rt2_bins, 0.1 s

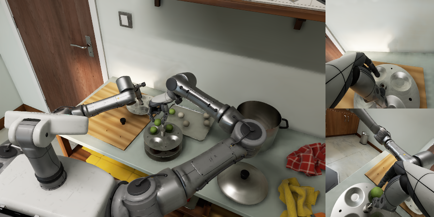R 562 -134 996, -13 0 -99, 1 100 0, 15, tips 15 28 134, 16 71 135, 7 48 74, -11 45 66. L 832 46 875, 13 -30 -94, -90 -43 1, 18, tips 16 -27 122, 18 -75 124, 7 -47 80, -11 -43 71. Base. Camera -237 -385 1768, 74 21 -64, 27 -96 -1

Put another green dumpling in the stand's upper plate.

0 118 127 115 128 128 133 254 128 128 128 128 128 128 128 128 128 128 128 128 128 128 128 128 128 128 209 128 128 128 128 128 128 128 128 128 128 128 128 128 128 128
